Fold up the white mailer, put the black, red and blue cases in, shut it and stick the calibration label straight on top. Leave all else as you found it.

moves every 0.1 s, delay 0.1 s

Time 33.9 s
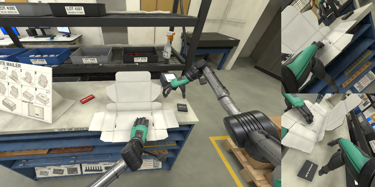C539 R555609380499600502401499514096t515488623i524601626m507606625r490540568l478539561e583574298 L508638329506594534480534408096t515536606i521370607m504369608r488369605l470376585e431609240 E492536

R504500480499498500500l500500499 L498498501
R507499464500496500500 L498488501m500521509
R509497452500495500500 L499481498i500500501
R501496448500495500500 L500482488i500498498m499513504
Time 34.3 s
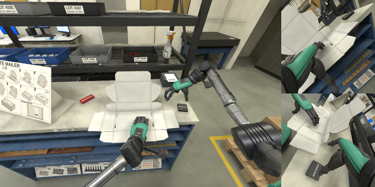C539 R557608369500600502401499511096t515488623i524601626m507606625r490540566l478539560e588579291 L507634328505595529480530407096t515536606i521372609m505380614r488369605l470376585e432608240 E492536

R488496451499495501500 L501487476m499502500e496500495
R469498465499496501500 L500494468m500486494
R453500483499497500500 L499497465500501500500m500483492
R443502495499498500500 L491501469502506500500m500486493
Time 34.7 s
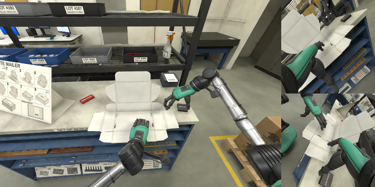C539 R550607353499600502400499505096t515488623i524601626m507606625r490540566l478539560e595587279 L508630319505596527480527406096t515536606i521370607m504380613r488369605l470376585e430609239 E492536

R440502498499498500500 L480506476504512500500
R442507499 L472509481506517500500r499500500
R445515501500499501500 L469510482507519499500
R456528502 L468510482507519499500
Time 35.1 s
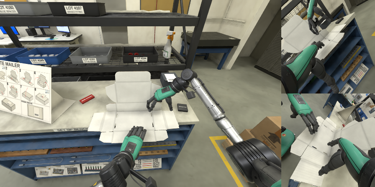C539 R527609352500600501400500502096t515488623i524601626m507606625r490540566l478539560e585590283 L500632309510594532464533413096t515536606i521370607m504370608r488369605l470376585e416605230 E492536

R469538503 L468510483507519499500
R484539503 L469512483507519500500
R495533502 L471514481506520500500
R500526500501500500500 L475518479505519502500
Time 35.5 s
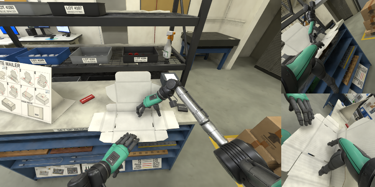C539 R516623353499600500400499502096t515488623i524601626m507606625r490540566l478539560e577593284 L488636302519591537443541429096t515536606i521370607m504370608r487369605l470376585e395590223 E492536

R501521500 L480522479504517503500
R502522499i500505498m499501502 L488528486503512502500
Ri500506498 L494532496501507501500
Ri500507498m499502503 L500533505
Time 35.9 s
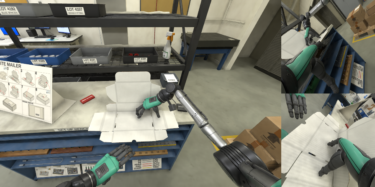C538 R515625355496600503400496502096t514486622i523601626m507605624r490540566l478539560e577594284 L481646296524589538428543445096t515536606i521370607m504370608r487369605l470376585e387580221 E492536

R502522500t501503501i500507498 L502532509
Rm498503503 L501524515
Ri500499500 L499513523
Rt501504501m497504502 L498505527
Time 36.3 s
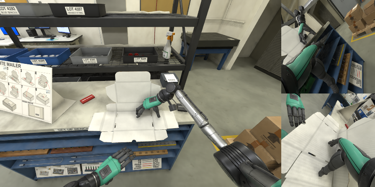C538 R515625355496600504400495502096t515485622i524608624m507604625r490540566l478539560e577595284 L481656298525589537428543446096t515536606i521370607m504370608r487369605l470376585e392587221 E492536

Rt501505502i501500500 L498502526
Ri500502499m497505502 L498501518
Rt501506502 L499500510
Rm497506502
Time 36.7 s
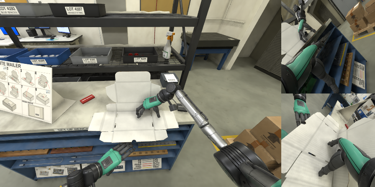C538 R515625355495600504400495502096t515486622i523603625m507605625r490540566l478539560e577595284 L480657307525589538428543446096t515536606i521370607m504370608r487369605l470376585e393587229 E492536

Rt501506502
Rt501506502
Rt501506502m496506501
Rt501506502m496507501
L499502504
Rt501506502 L499502505
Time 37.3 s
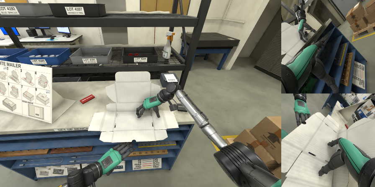C538 R515625355495600504400495502096t515487623i523602626m507605626r490540566l478539560e577595284 L480657307525589538428543446096t515536606i521370607m504370608r487369605l470376585e393587229 E492536

L499502505
Rt501506502m496507500
hold
Rm496508500
Rt502506502
